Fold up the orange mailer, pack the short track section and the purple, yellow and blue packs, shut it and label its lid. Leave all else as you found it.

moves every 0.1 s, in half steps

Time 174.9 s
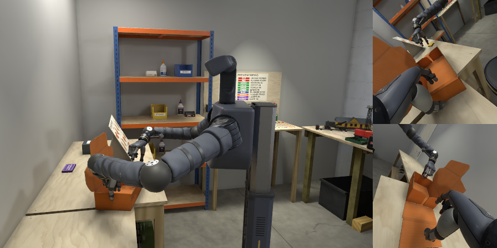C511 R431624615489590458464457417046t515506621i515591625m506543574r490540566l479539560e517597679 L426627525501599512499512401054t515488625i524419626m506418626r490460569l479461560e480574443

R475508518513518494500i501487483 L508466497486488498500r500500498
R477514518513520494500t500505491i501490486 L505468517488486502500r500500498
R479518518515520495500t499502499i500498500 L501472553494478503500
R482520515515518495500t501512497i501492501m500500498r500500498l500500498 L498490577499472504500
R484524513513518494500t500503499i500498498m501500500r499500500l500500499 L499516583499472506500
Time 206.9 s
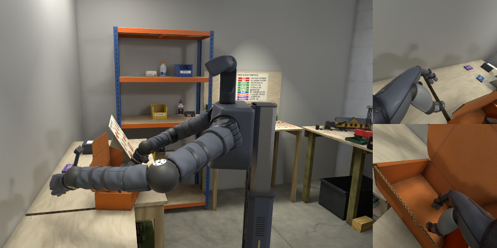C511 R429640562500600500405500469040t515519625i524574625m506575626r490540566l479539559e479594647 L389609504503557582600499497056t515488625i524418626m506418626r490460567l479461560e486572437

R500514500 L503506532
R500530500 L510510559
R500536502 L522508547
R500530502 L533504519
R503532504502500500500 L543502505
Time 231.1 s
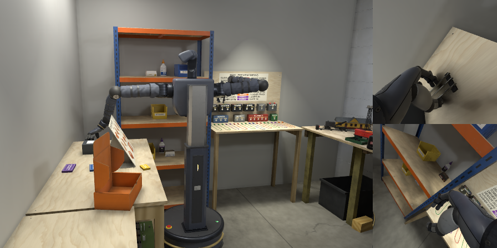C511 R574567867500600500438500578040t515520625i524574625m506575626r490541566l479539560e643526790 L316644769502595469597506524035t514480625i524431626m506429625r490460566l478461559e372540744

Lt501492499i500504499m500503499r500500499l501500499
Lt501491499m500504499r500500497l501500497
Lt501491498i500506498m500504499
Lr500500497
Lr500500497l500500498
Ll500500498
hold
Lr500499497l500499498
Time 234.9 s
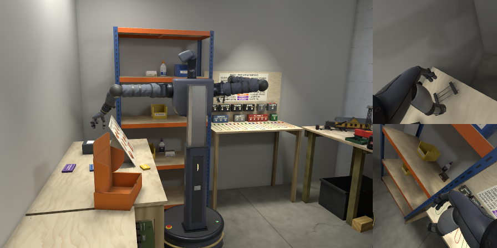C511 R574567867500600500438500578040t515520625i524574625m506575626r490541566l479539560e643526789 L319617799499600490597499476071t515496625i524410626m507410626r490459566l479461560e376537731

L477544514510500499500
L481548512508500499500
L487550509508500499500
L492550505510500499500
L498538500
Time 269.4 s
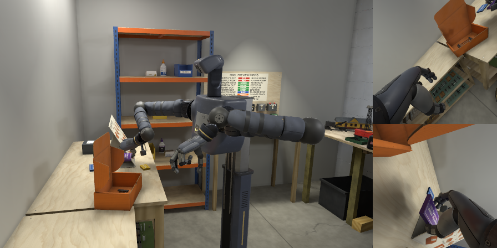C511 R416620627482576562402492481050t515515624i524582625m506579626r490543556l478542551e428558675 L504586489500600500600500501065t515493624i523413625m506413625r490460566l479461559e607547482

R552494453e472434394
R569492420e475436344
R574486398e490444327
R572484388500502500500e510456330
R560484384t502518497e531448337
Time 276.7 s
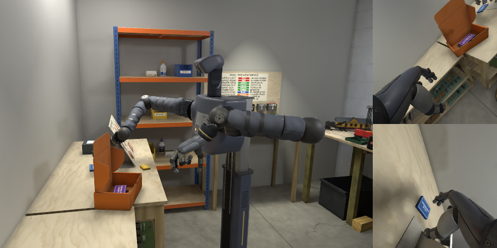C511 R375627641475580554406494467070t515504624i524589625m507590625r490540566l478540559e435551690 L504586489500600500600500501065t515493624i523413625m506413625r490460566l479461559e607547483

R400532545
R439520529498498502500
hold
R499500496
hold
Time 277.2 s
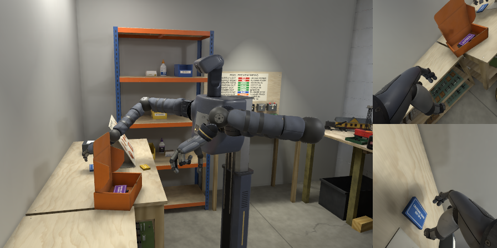C511 R361632648474581553406493466070t515504624i524589625m507590625r490540566l478540559e435553690 L504586489500600500600500501065t515493624i523413625m506413625r490460566l479461559e607547483

R501506496
R499532494
R499556494500502500500t500501500
R499556496t501506500i500497500m500497500r500500499
R500540498t500502500i500498500
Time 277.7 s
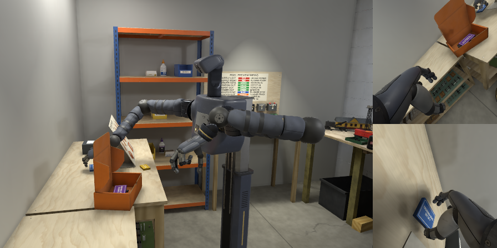C511 R361641647475581553406493466069t515506624i524589625m507589625r490540566l478540559e433558686 L504586489500600500600500501065t515493624i523413625m506413625r490460566l479461559e607547483

R500524500t500508500i500496500m500496500
R500512500t500499500i500499500m500499500
Ri500501500
Rt502497500i500501500
Rt502504500i500496500m500496500
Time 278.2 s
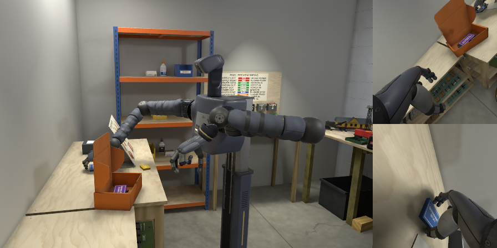C511 R361644647475581553406493467063t513509624i523587625m507587625r490540566l478540559e432559685 L504586489500600500600500501065t515493624i523413625m506413625r490460566l479461559e607547483

Rt502505500i500495500m500495500
Rm500495500
Rt501505500i500495500m500495500
Rt501505500i501495500m500495500
Rm500495500
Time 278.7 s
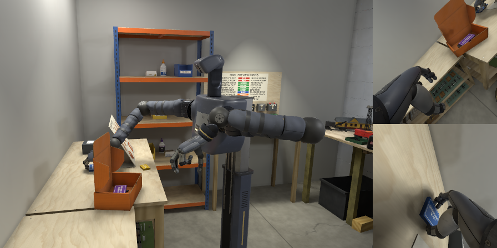C511 R361644647474581553406492467052t514514624i523583625m507579625r490540566l478540559e432559685 L504586489500600500600500501065t515493624i523413625m506413625r490460566l479461559e607547483

Rt501504500i501495500m500495500
Rt501499500i500495500m500501500
Ri500495500m500501500
Rt501504500i500498500m500497499
Rt502512499i500495500m500493499r500501498l500500498
Rt502520497i500492499m500490498r500500497
Rt502520497i500491499l501500497
Ri500490499m500489498r500500497
Rt502519497r500500497l501501498
Rl501501498
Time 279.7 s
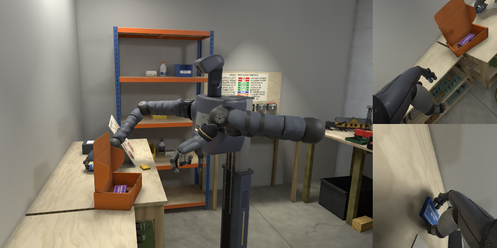C511 R361644647474581553406492466048t514516624i524580625m507577625r490540561l479540556e432559685 L504586489500600500600500501065t515493624i523413625m506413625r490460566l479461559e607547483

R502506502i499491499r500500497l500500498
R502504502l500500498
R502494502
R502480502r500501498l500501498
R500456500
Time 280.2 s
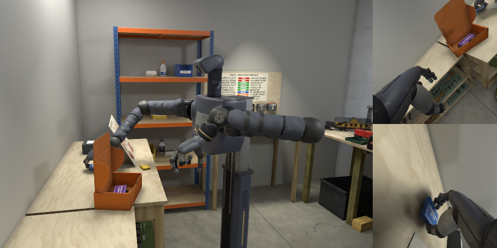C511 R361641647475581553406493466047t514516624i524580625m507577626r490541558l479541553e433559686 L504586489500600500600500501065t515493624i523413625m506413625r490460566l479461559e607547483

R507438495
R544436476r499501499l500501498e509470520
R583446458e506474515
R604456457500502500500e506482511 Le500500500
R613464465500506500500r500501499e505488507
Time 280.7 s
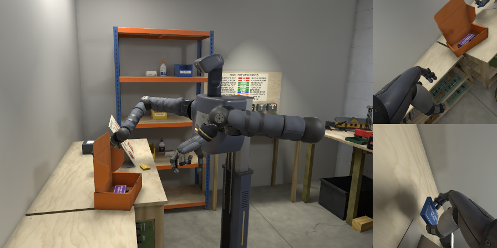C511 R379626639474581553406492467047t514516624i524580625m507576626r490542557l478542551e435552691 L504586489500600500600500501065t515493624i523413625m506413625r490460566l479461559e607546483

R621474476500508498500e503496505
R622480482502506498500
R621484478502506498500
R619486466500506498500e476504458
R609486446500506498500e462508421
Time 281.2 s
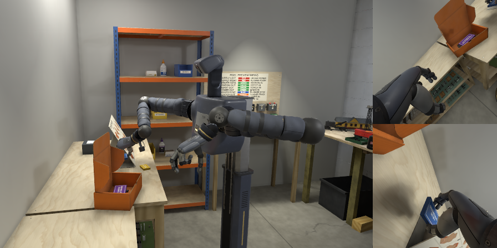C511 R412620631478581554404492472047t514516624i524580625m507576626r490542556l478542550e434552688 L504586489500600500600500501065t515493624i523413625m506413625r490460566l479461559e607547482

R600488426502508498500e449512385
R591492411502508498500e448494348 Le500502500
R580492401e463462320
R571488396502506500500e482446315
R565484393500508500500e507450323
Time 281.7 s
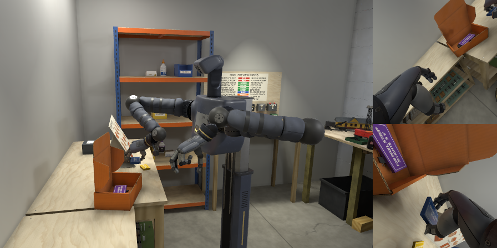C511 R434617606480580556403492477047t514516624i524580625m507576626r490542556l478542550e423547647 L504586489500600500600500501065t515493624i523413625m506413625r490460566l479461559e607548482

R554484387500506498500e529442337
R540484383500506498500e547430351
R519484379500506500500e553448377
R498488378498506500500e545484408
R476496379e531520432
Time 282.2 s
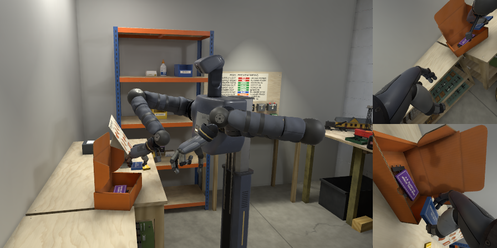C511 R440613573484580557402492483047t514516624i524580625m507576626r490542556l478542550e435535610 L504586489500600500600500501065t515493624i523413625m506413625r490460566l479461559e607548482

R454506390e513556455
R427524424e494576487
R411536462500500500500e487564508
R437528488e493528507
R476510500e497506504
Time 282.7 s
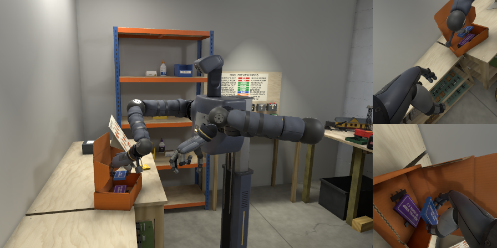C511 R424619558485580558402494484047t514516624i524580625m507577626r490542556l478542550e435548605 L504586489500600500600500501065t515493624i523413625m506413625r490460566l479461559e607547482

Re497502504
hold
hold
hold
hold
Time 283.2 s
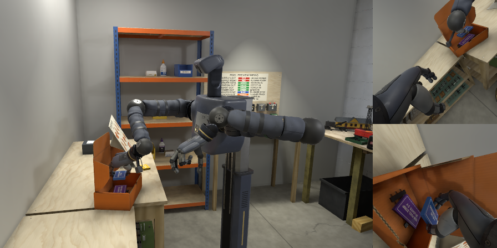C511 R424619558484581557402493483047t514516624i524580625m507577626r490542556l478542550e435548605 L504586489500600500600500501065t515493624i523413625m506413625r490460566l479461559e607547482

hold
R500500500
hold
hold
R500530502
R502560502e500552498 Le502500500
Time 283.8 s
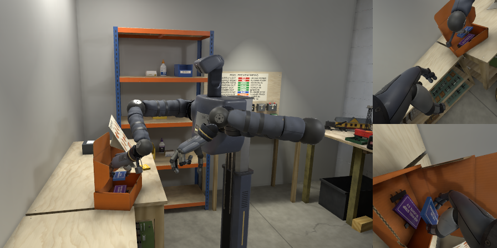C511 R423622558485581557402493483047t514516624i524580625m507577626r490542556l478542550e435550605 L504586489500600500600500501065t515493624i523413625m506413625r490460566l479461559e607547482

R502570502e500568502
R500566502e501564506
R500550502e504552503
R500532502e501530506
R500516500t501519497i500491499m499489496r500501500e502516500
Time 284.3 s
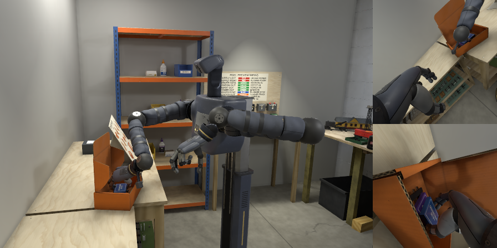C511 R424637559485580557402493483047t514516624i524580625m507576626r490542556l478542550e436565606 L504586489500600500600500501065t515493624i523413625m506413625r490460566l479461559e607547482

R500508500t500514498i500493499m499492497
Rt501505500i500498500m500497500r500500499
Rt501499500i500501500m501501500r500499500
Rt501498500i500503500m501502501
Rt501497500i500504500m501504501
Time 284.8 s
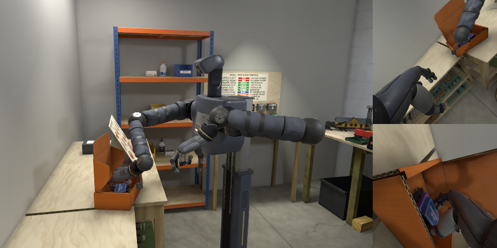C511 R423637559484580557402492484051t514514624i524581625m506577625r490542556l478542550e436565605 L504586489500600500600500501065t515493624i523413625m506413625r490460566l479461559e607547482

R502506500t501496500i500504500m501505501
Rt501494500i500507500m501510500r500499504l501498502
Ri500506500m500510499r500499503l501498505
Ri500505500m500509499r500499507
Ri500499500m500503499r500499505l500499506
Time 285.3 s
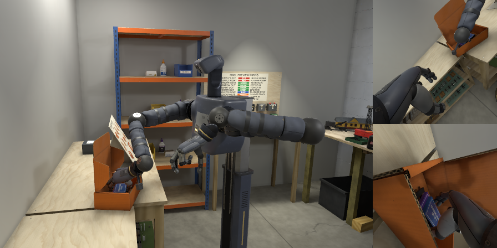C511 R424638559484580557402493483067t515508624i524591625m506590625r490541560l479540554e436566605 L504586489500600500600500501065t515493624i523413625m506413625r490460566l479461559e607547482

Rt500499500i500496500m500498500
Rm500496500r500500502l500499504
Rr500500502l500500502
Rr500500502
hold
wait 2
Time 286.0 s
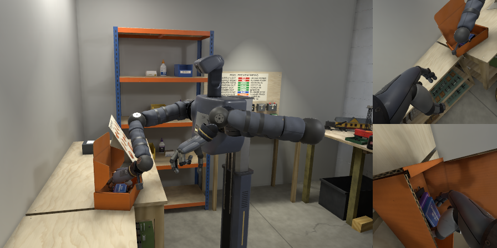C511 R424638559484581557402493483065t515507624i524587625m506587625r490540566l478539560e436566605 L504586489500600500600500501065t515493624i523413625m506413625r490460566l479461559e607547482

hold
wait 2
R500482500
R500462500
R500448500
R500438500
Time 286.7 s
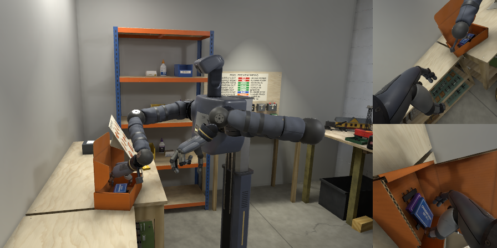C511 R424629558484581557402493483065t515507624i524587625m506587625r490540566l478539560e435562607 L504586489500600500600500501065t515493624i523413625m506413625r490460566l479461559e607547482

R500434502e493452505
R508436503498500500500t500501500e500430498
R549440512496498499500i500499500m500499500e507414491
R588450532494498497500e509424495
R588468570487494492500e481456548
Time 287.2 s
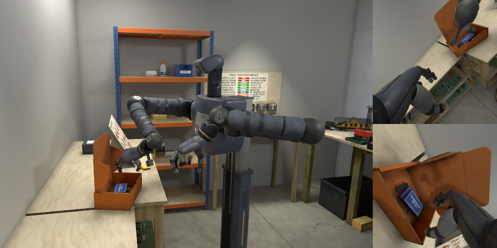C511 R436614563484583553402493481063t515508624i524586625m506586625r490540566l478539560e435544607 L504586488500600500600500501065t515493624i523413625m506413625r490460566l479461559e607547482

R565482605476488488500
R537492631470486487500
R513498638470488485500
R483500621470488485500
R457500597470486485500e504496709
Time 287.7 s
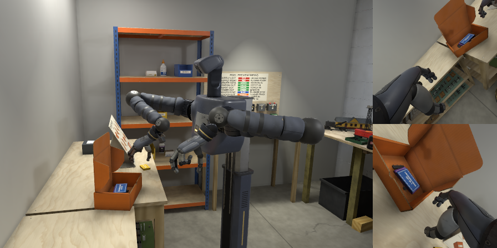C511 R440613595490596525405498470063t515508624i524586625m506586625r490540566l478539560e424540646 L504586489500600500600500501065t515493624i523413625m506413625r490460566l479461559e607548482

R438502586474488488500e531502717
R428502586477490490500e563518712
R426502588479490491500e591530698
R447502597483490493500e614542677
R474502605485492494500
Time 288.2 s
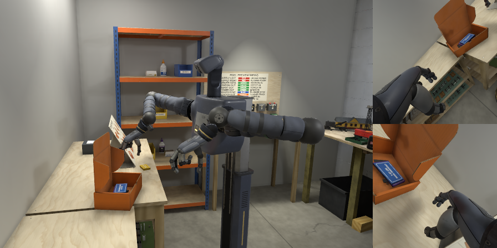C511 R424614619497600505408499460063t515508624i524586625m506586625r490540566l478539560e444546701 L504586489500600500600500501065t515493624i523413625m506413625r490460566l479461559e607547483

R489502610483494493500
R497504611483494493500
R525516611481492493500e691546584
R558528612477488490500e708510558
R566548597479490491500e675476533
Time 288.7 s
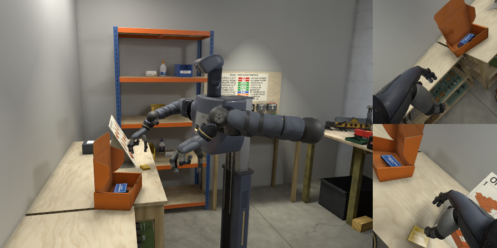C511 R432618648505599486412498453063t515508624i524586625m506586625r490540566l478539560e493558729 L504586489500600500600500501065t515493624i523413625m506413625r490460566l479461559e607547482

R551580562484494496500e592476508
R530588531490496497500e526490502 Le500500500
R508550511
hold
hold
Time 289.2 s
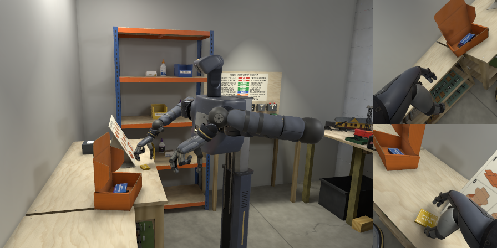C511 R437632654508598480413497451063t515508624i524586625m506586625r490540566l478539560e505555730 L504586489500600500600500501065t515493624i523413625m506413625r490460566l479461559e607547482

hold
hold
hold
hold
R498500500
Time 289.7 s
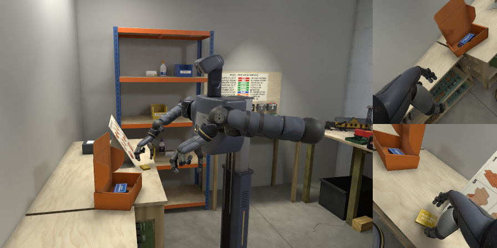C511 R437632654508598480413497451063t515508624i524586625m506586625r490540566l478539560e505555730 L504586489500600500600500501065t515493624i523413625m506413625r490460566l479461559e607547482

R500500498
hold
hold
R498530500
R496560497t500503500i500497500m500497500
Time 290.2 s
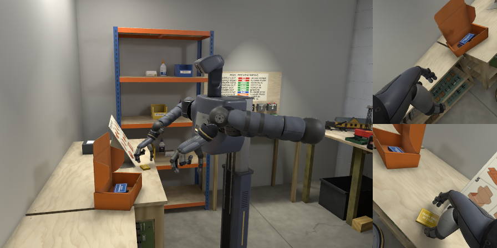C511 R437636654508598481413497451063t515508624i524586625m506586625r490540566l478539560e503556730 L504586489500600500600500501065t515493624i523413625m506413625r490460566l479461559e607547482

R496558497t500505500i500498500m500498500
R498542500500502500500t500502500i500498500m500498500
R502524502t500506500i500497500m500497500
R502512500t500499500i500499500m500499500e490500498
Rt500499500e490496498
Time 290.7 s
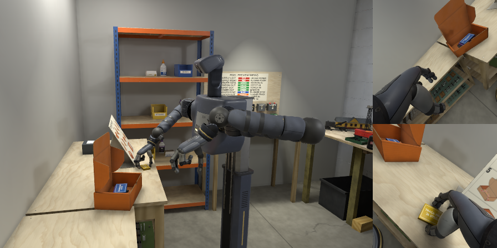C511 R437644653508598480413497452055t515512624i524582625m506583625r490540566l478539560e498559730 L504586489500600500600500501065t515493624i523413625m506413625r490460566l479461559e607547482

hold
hold
Rt501504500i500496500m500496500
Ri500495500m500495500
Rt500505500i500495500
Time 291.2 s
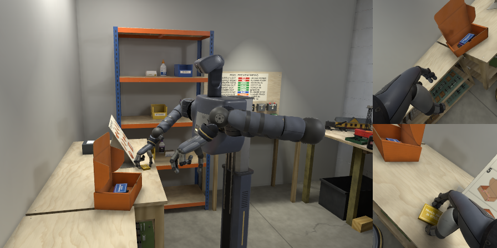C511 R437644653508598481413497452052t515512624i524579625m507580625r490540566l478539560e498559730 L504586489500600500600500501065t515493624i523413625m506413625r490460566l479461559e607547482

Ri500495500m500495500
Rt500505500i500495500m500496500
Ri500495500m500496500
Rt501500500i500495500m500496500
Ri500495500m500496500
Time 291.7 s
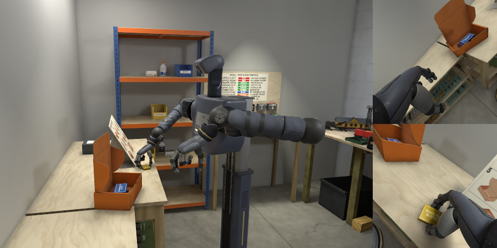C511 R437644653508598481413497452046t515513624i524572625m507575625r490540566l478539560e498559730 L504586489500600500600500501065t515493624i523413625m506413625r490460566l479461559e607547482

Ri500495500m500496500
Ri500499500m500496501
Rm500496501
Rm500496500
Rt500501500m499495500
hold
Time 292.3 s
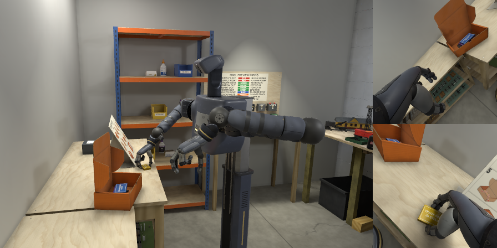C511 R436644653507598480413497452044t515512624i524571626m507571625r490540566l478539560e498559730 L504586489500600500600500501065t515493624i523413625m506413625r490460566l479461559e607547483

Rm499495500
Rt500507500i500497500m500498500
Rt501513499i499494499m500496499r500500498l501500498
Rt501518498i499492498m500494498r500500497
Rt501516498l501500497
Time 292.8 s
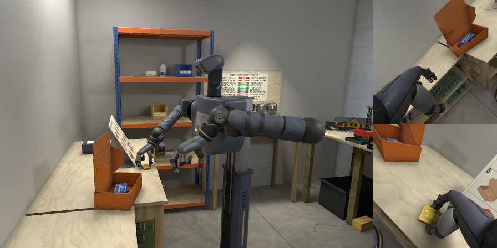C511 R437644653507598480413497452041t515514624i523569625m507570625r490540564l479539558e498559730 L504586489500600500600500501065t515493624i523413625m506413625r490460566l479461559e607547482

Rt501517498i499491498m499492498r500500497
Rr500500497l501500497
hold
Rm500493498r500500497l500500498
R502504502l500500498
R502494502
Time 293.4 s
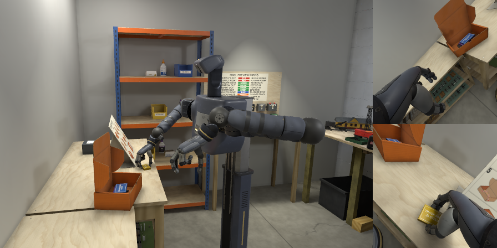C511 R437644653508598481413497452040t515514624i523569625m506569625r491540559l479539554e498559730 L504586489500600500600500501065t515493624i523413625m506413625r490460566l479461559e607547482

R502480502r500501498l500501498
R500456500t501514498i500493498m500494498
R500434498t500512499i500494499m500495499
R500412488r499501499l500501499
R492402471500504500500e516492502
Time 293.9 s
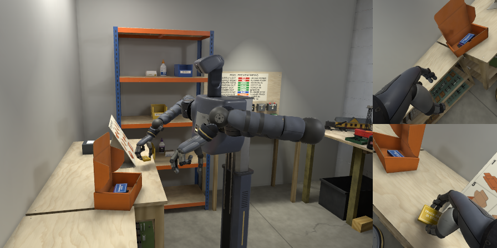C511 R437627652508598481412497452041t514514624i524569626m507570625r490541557l479541552e502552730 L504586489500600500600500501065t515493624i523413625m506413625r490460566l479461559e607547482

R470418447500508500500t501514498i499493498m499493498r499501499
R447442421500510500500t502516498i499492498r500501499l500501499
R446466391500512498500t502514498i499493498
R456482368500512500500t501512499i499494499m500495499r500502499
R482488354500512502500t501514498m500494498
